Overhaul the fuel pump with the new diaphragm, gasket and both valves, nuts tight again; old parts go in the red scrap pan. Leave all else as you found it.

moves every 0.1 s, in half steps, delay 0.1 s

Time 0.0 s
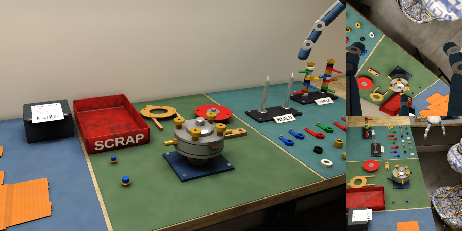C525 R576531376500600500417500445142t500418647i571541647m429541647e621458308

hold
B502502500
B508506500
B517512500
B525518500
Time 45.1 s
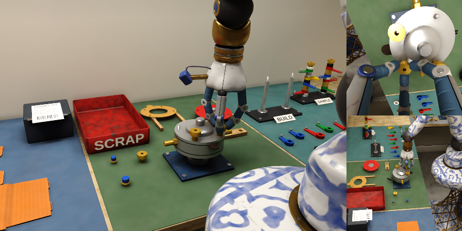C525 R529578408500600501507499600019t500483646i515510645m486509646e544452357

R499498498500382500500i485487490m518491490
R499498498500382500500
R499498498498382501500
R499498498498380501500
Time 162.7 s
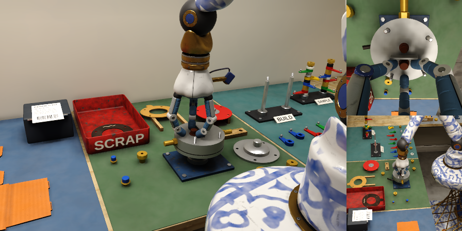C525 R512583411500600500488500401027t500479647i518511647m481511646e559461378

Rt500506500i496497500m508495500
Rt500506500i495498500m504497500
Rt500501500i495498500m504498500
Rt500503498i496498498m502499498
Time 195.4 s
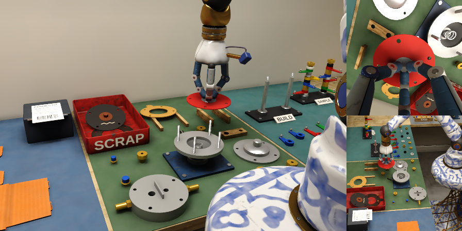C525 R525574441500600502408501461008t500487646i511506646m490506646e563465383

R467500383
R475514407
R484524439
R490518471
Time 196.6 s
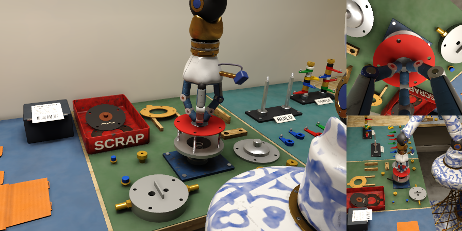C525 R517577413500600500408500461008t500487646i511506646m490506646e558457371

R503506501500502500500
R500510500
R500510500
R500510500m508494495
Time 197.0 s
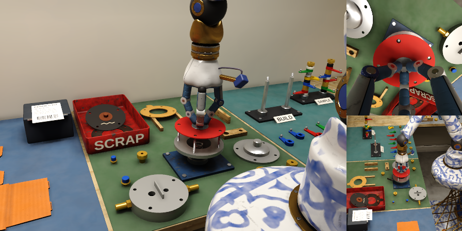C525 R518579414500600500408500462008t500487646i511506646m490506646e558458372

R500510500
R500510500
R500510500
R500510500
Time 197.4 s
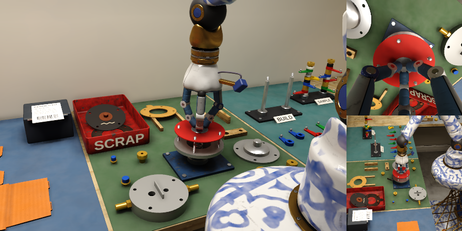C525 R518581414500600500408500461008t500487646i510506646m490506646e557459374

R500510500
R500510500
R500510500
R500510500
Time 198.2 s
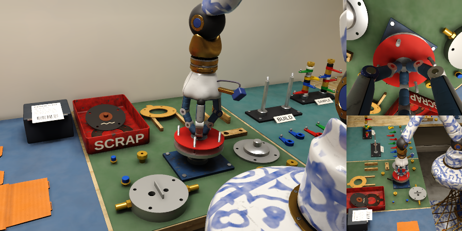C525 R518586414500600500408500461008t500487646i511506646m490506646e556461377

R500510500
R502508499
R502508499
R500510500
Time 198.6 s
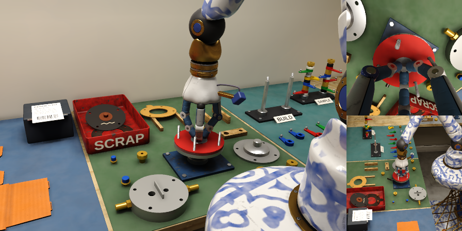C525 R518588413500600500408500461008t500487646i510506646m490506646e555462378

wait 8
Rt500504498i495496497m505497497
Rt500501500i499499500m501499500
Rt500499500i501500500m499500500
Rt500498500i501501500m499501500
Rt500498500i502501500m498501500
Rt500497500i502502500m498501500
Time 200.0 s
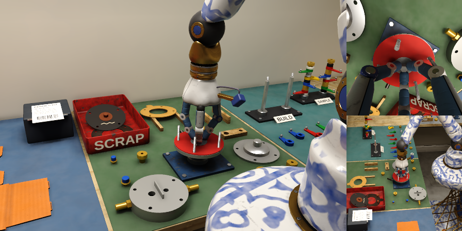C525 R518589414500600500408500461012t500485646i512507646m488507646e555462379

Rt500492500i508505500m492505500
Rt500484500i513508500m485509500
Rt500478499i516509500m483510500
Rt500480500i520512501m483510501
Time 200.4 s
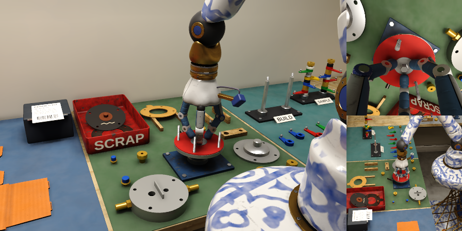C525 R518589414500600500408500461038t500470646i521511646m476514646e555462379

Rt500484500i523516500m485509500
Rt500486501i526518498m485509500
Rt500485500i527518496m484509500
Rt500483500i527518495m483509500
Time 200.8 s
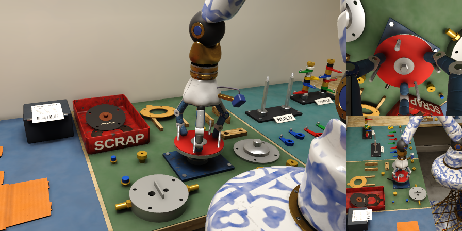C525 R518589414500600500408500461088t500450647i550528645m458524647e555462379

Rt500482500i518512498m483509500
Rt500482500i508504502m484509500
Rt500486500m487508500
Ri498498503
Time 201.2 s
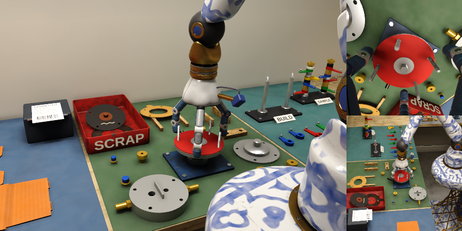C525 R518589414500600500408500461131t500428647i567539645m439535647e555462379

hold
hold
hold
hold
R500492500
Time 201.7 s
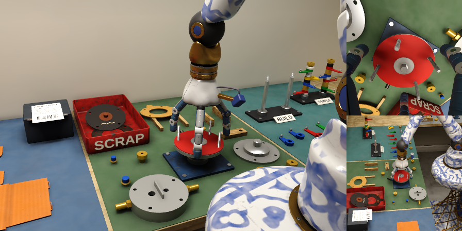C525 R518589414500600500408500461135t500424647i566538646m435538647e555462379

R500472500
R500450500
R500430500
R493424490499502498500
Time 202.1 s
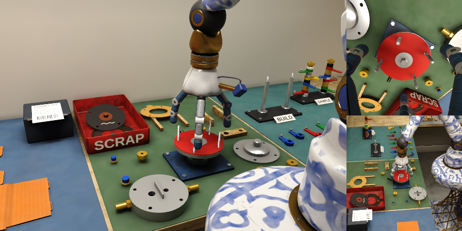C525 R518579414500600501408500461135t500424647i565538646m435538647e557458372

R481434467499508498500
R462452439500516500500
R445476412498524501500
R437504396498532501500
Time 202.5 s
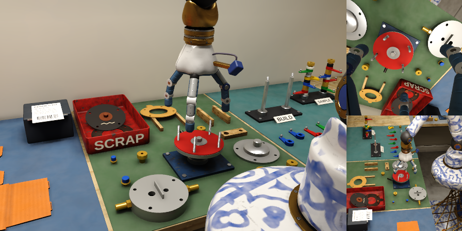C525 R510568401500600501404500472135t500424647i565538646m435538647e555451359

R434532395498536501500
R442558404498538501500
R452582424498536501500
R467590445498530501500
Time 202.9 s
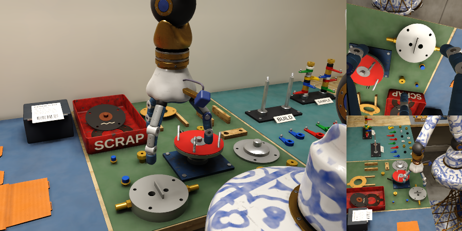C525 R498580381500600500400500500135t500424647i565538646m435538647e544453360

R483578470498522501500
R494554487500516500500
R498526497
R500506500
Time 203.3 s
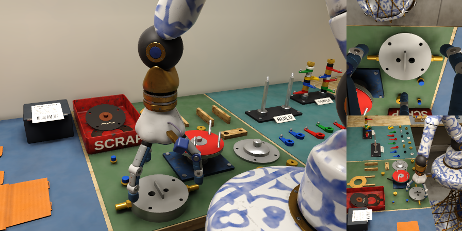C525 R495592377500600500401500512135t500424647i565538646m435538647e535458365

hold
hold
R500500500
hold
R500512500
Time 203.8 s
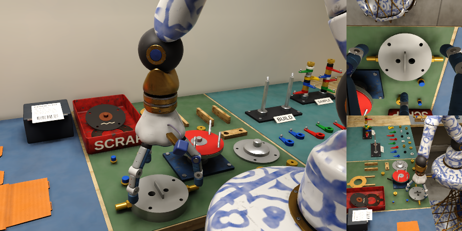C525 R495593377500600500401500512135t500424647i565538646m435538647e534459365

R498524501
R498534501
R498536501
R500532500
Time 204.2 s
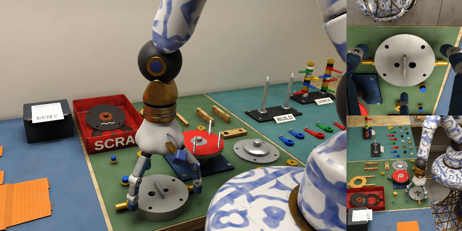C525 R495599377500600500401500512135t500424647i565538646m435538647e529463368

R500524500501500502500
R500512500
hold
hold
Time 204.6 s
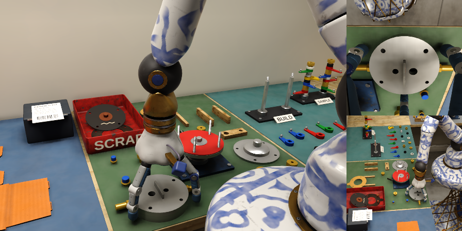C525 R495603377500600500401500512135t500424647i565538646m435538647e526464369

R502500499t500506500i495497501m503498500
Rt500511500i490494501m508495500
R500500500t500512500i489494500m509494500
Rt500508500i491495500m509495500
Rt500500501i502501500m503498500
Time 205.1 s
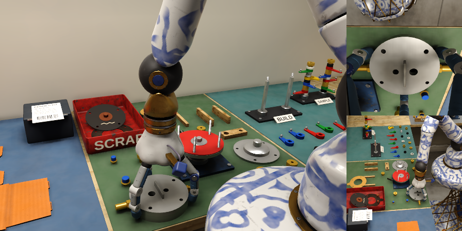C525 R495603377500600500401500512116t500434647i557533646m442533647e526464369

Rt500502501i489494501m510494501
Rt500515502i473485500m525486500
Rt500528500i459477495m538478496
R502496499m538479496
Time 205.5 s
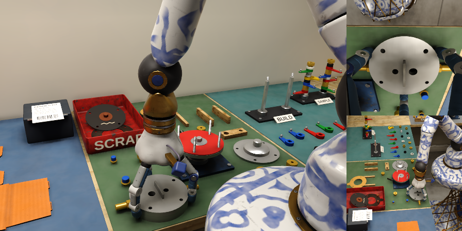C525 R495603377500600500401500512114t500435648i556532647m444532647e526464369

R502486499
R500468500
R501448502
R501424502
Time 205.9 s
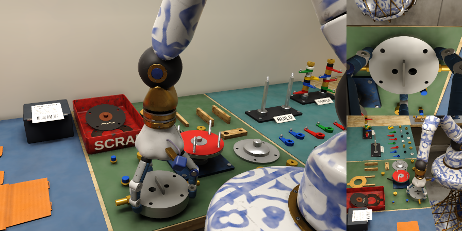C525 R495597377500600500401500512113t500435648i556531647m444531647e531461367

R504406507
R512396518
R526388543
R542396571
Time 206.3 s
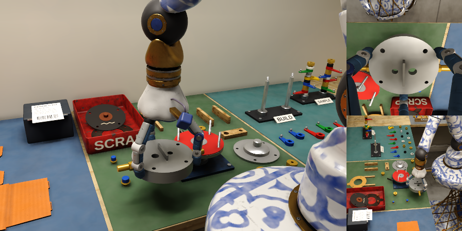C525 R498575382499600501401499512113t500435648i556531647m444531647e546451356

R557426594
R567464609
R570500614
R562528598
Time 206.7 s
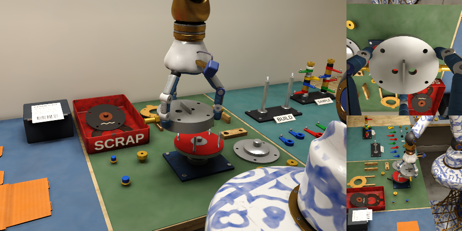C525 R511567404499600500401499512113t500435648i556531647m444531647e554451358

R544542567e515528567
R523538535i462478495e508522549
R507518514e500512522
Re497504502
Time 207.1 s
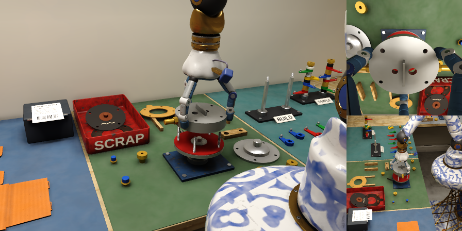C525 R518574414499600500401499512113t500434648i556531647m444531647e556455368

hold
hold
R502498499
R502500499
R500502500
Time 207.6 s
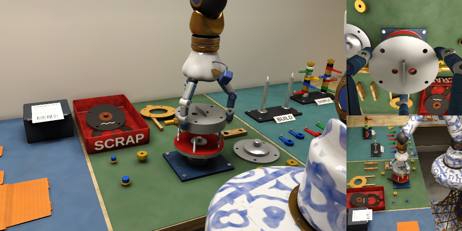C525 R518575414500600500401500512113t500434648i556531647m444531647e556455368

R500504500
R500506500
R500506500
R500506500
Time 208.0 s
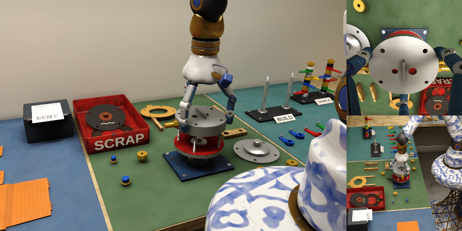C525 R518577414500600500401500512113t500434648i556531647m444531647e555456369

R500506500
R499506498
R499506498
R502506499
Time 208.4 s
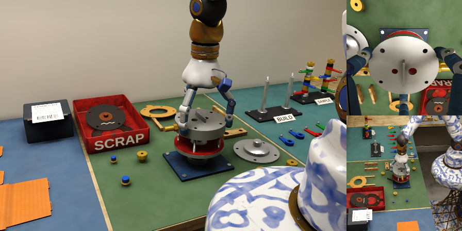C525 R517579414500600500401499512113t500434648i556531647m444531647e555457370

R502506499
R500506500
R500506500
R500506500
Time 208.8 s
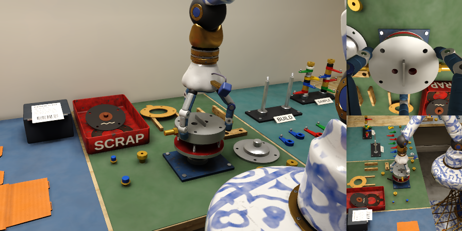C525 R517581414500600500401499512113t500434648i556531647m444531647e554458372

R502506499
R500506500
R500504500
R500504500
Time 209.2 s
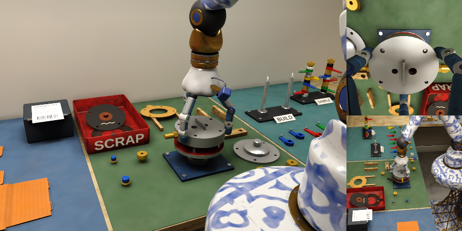C525 R518583414500600500401500512113t500434648i556531647m444531647e554459374

R500506500
R500506500
R502506499
R502508499
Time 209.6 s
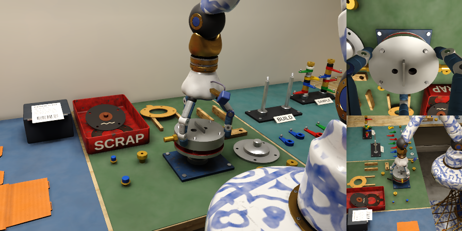C525 R517586414500600500401500512113t500434648i556531647m444531647e553460375

R500506500
R499504498
R499500498i462477494m538479495
hold
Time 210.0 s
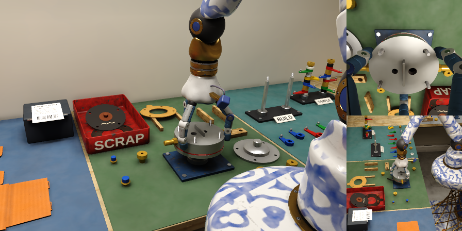C525 R518588414500600501401500512113t500434648i556531647m444531647e553461376

hold
R500500500t500517501i476486500m523487500
Rt500503501i496498501m504498501
Rt500499500i500501500m499500500
Rt500499500i501501500m499501500
Rt500499500i501501500m499501500
Rt500498500i502501500m498501500
Rt500493499i506504500m493504500
Ri505504500m494504500
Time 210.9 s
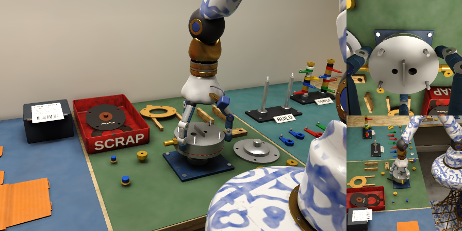C525 R517588414500600501401500512120t500430647i560532647m441533647e553461376

Rt500496500
Ri501502500
Rt500501500
hold
R500492500m500501499
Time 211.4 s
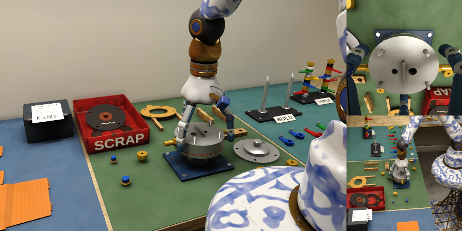C525 R517588414500600500401500512132t500426647i564537647m436536647e553461376

R500474500
R500456500
R500444500
R500448500
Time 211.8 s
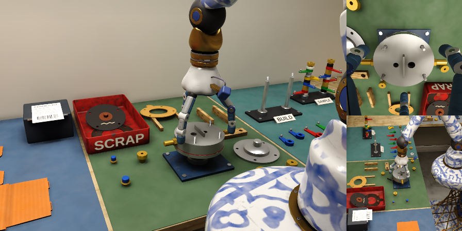C525 R517581414500600501401499512132t500426647i564537647m436537646e554458373

R500470500
hold
hold
hold
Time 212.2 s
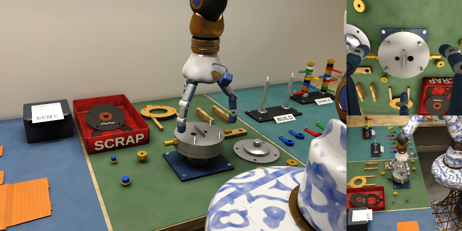C525 R517575414500600501401499512132t500426647i564537647m436537646e555456368

R500496500t500504500i497499500m505497501
R500490500t500510500i492496500m510495501
R500486500500498500500t500511500i491495500m511494500
R496482498500496500500t500509500i491495500m510495500
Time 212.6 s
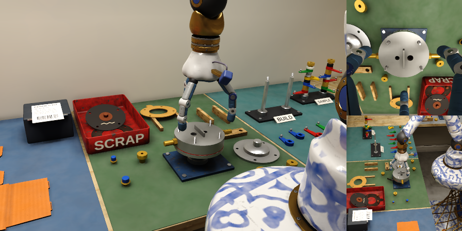C525 R517574414500600501401500511115t500435647i558533647m444533647e556455367

R490478495500496500500t500505500i491495500m509494500
R482476490500494500500t500504500i491495500m510494500
R473480484498490501500t500505500i491495500m510494500
R466484481498488501500t500507500i491494500m510494500
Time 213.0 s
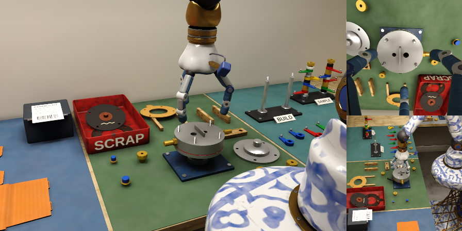C525 R514569411499600500400499506094t500441647i547528647m455526647e555454364

R460488479500488500500t500508500i490494500m510494500
R453492476500486500500t500508500i490494500m510494500
R453498476500484500500t500508500i490494500m511494500
R453504476500482500500t500509500i489494500m511494500
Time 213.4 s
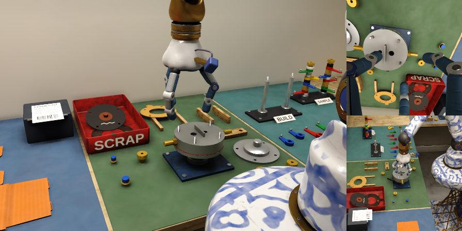C525 R505567407499600500400499497073t500450647i538522647m465520647e553453363

R453506476500480500500t500512500i489494500m511494500
R455510475500478500500t500512500i489494500m511494500
R456514476500476500500t500512500i489494500m505497500
R454516477498476501500t500513500i494497500m505497500
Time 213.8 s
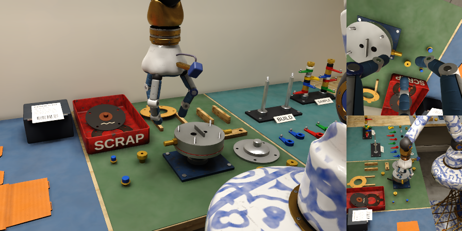C525 R494570401500600500402500479042t500465647i524514647m479513647e547456366

R456520476498474501500t500513500i495497500
R459524477500474500500t500503499i495497498m506497498
R460526479501476502500t500507497i488493495m511493495
R461530480501478502500t500503499i498498499m502499499
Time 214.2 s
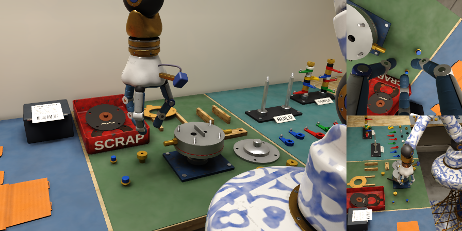C525 R485575396500600500408500461025t500475646i516510645m484509645e542459370

R466534481500480500500t500508498i494496497m505497497
R469538482500482500500t500510496i491495495m509495495
R473540484500484500500t500499501i505503502m495503502
R478542488501484502500
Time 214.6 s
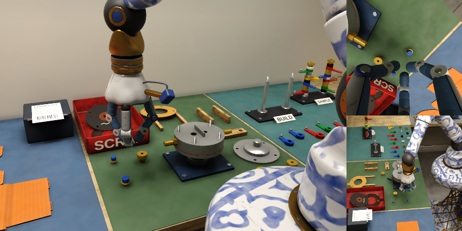C525 R478583392500600500414500448009t500484643i509505642m491505642e535464375

R484540494501486502500
R490538495500488500500
R492532495500492500500t500499501
R496526498500492500500
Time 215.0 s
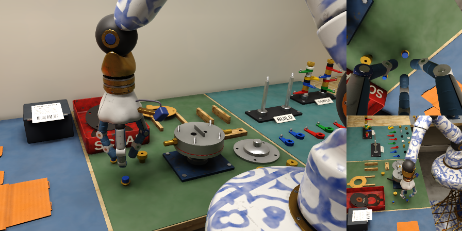C525 R475591391500600500419500441027t500478646i518511646m482511646e530468378

R499520498
R500516500501496502500
hold
hold
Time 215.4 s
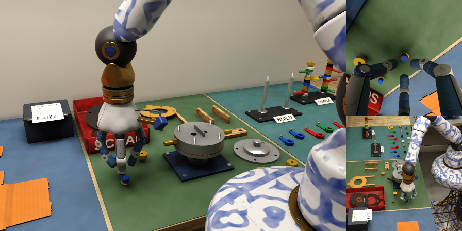C525 R475595391500600500421500438027t500478647i519511646m482511646e528471379

hold
R500518500
R500534500
R498536501
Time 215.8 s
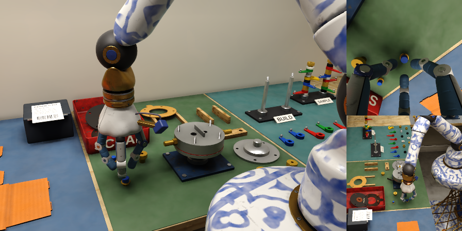C525 R475599391500600500421500438027t500478647i519511646m482511646e526473381

R500528500
R502514499500500500500
R500504500
hold
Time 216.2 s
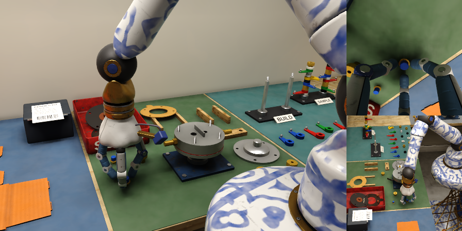C525 R474603391500600500421500438027t500478647i519511646m482511646e524475382

hold
Rt500503500i498499500m502499500
Rt500506500i496498500m507496500
Rm504498500
Rt500506500i496498500m504498500
Rt500505500i496497500m504498500
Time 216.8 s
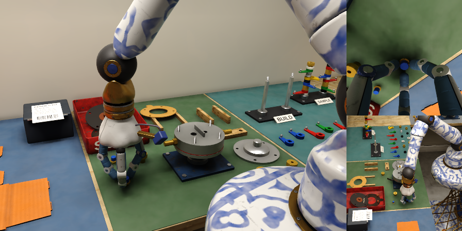C525 R474603391500600500421500438018t500483647i516509647m486508646e524475382

Rt500502499i498499499m501499499
Rt500504497i494496496m505497497
Rt500506496i492494495m506496496
R500496500
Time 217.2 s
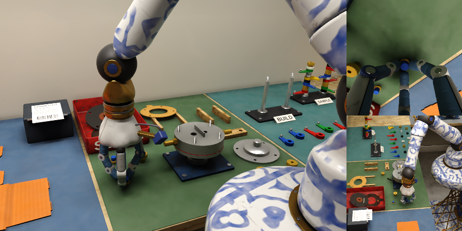C525 R474603391500600500421500438013t500485646i513509646m490506645e524475382

R500480500m504498498
R503460501500498500500t500506498i494493497m502499499
R518434510500486500500e552466495
R539414520500470500500
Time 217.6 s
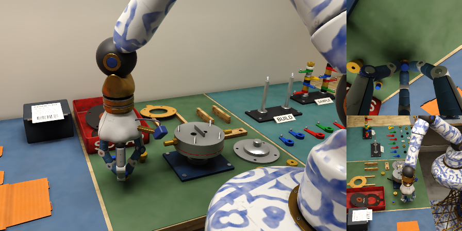C525 R475597391500600500423500437010t500486646i513509646m492504643e530471380

R570410538498452501500
R595418550499436498500
R613432560499430498500i494492496
R620450563499432498500
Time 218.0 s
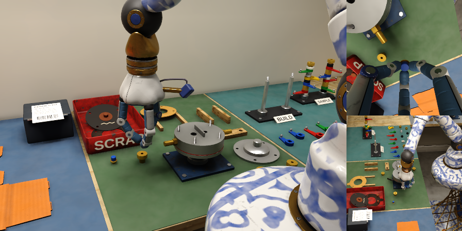C525 R491578400499600500452500412010t500486646i513509646m492504643e552461377

R608484556499444498500
R584514545499460498500
R548526526499478498500
R518524510
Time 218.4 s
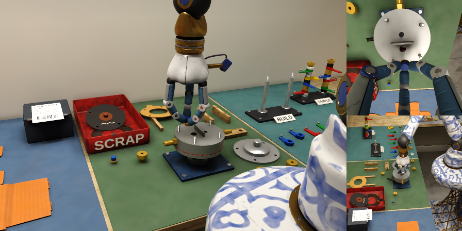C525 R511576410499600500485500401010t500486646i513509646m493504643e564461377

R502514499i495491496
hold
R500500500
hold
